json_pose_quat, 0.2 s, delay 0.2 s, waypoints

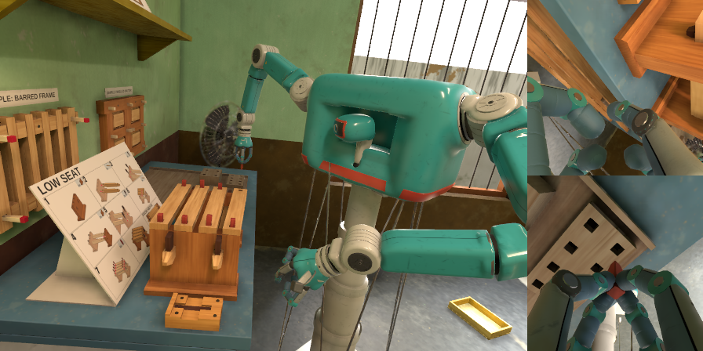R -20 -680 105, 0 1 -100, -76 65 0, 6, tips 0 -9 122, 10 0 122, 0 10 122, -9 0 122. L 431 69 79, 20 -71 -68, 81 -27 52, 6, tips 0 0 123, 19 0 91, 0 -19 91, -19 0 91. Base. Camera 866 456 505, -64 -70 -31, -76 65 10
{"right": {"position": [-0.020, -0.680, 0.105], "rotation": [0.001, -0.421, 0.907, 0.003], "gripper": 0.006, "thumb": [0.000, -0.009, 0.122], "index": [0.010, 0.000, 0.122], "middle": [0.000, 0.010, 0.122], "ring": [-0.009, 0.000, 0.122]}, "left": {"position": [0.431, 0.069, 0.079], "rotation": [0.388, 0.790, 0.465, -0.100], "gripper": 0.006, "thumb": [0.000, 0.000, 0.123], "index": [0.019, 0.000, 0.091], "middle": [0.000, -0.019, 0.091], "ring": [-0.019, 0.000, 0.091]}, "base": [0.000, 0.000, 0.000]}

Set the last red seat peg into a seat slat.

{"right": {"position": [0.065, -0.657, 0.131], "rotation": [0.000, -0.424, 0.906, 0.000], "gripper": 0.000, "thumb": [0.000, 0.009, 0.110], "index": [-0.016, 0.000, 0.103], "middle": [0.000, -0.016, 0.102], "ring": [0.017, 0.000, 0.102]}, "left": {"position": [0.433, 0.069, 0.079], "rotation": [0.385, 0.790, 0.466, -0.102], "gripper": 0.005, "thumb": [0.000, 0.000, 0.124], "index": [0.019, 0.000, 0.092], "middle": [0.000, -0.020, 0.091], "ring": [-0.019, 0.000, 0.092]}, "base": [0.001, 0.000, -0.001]}
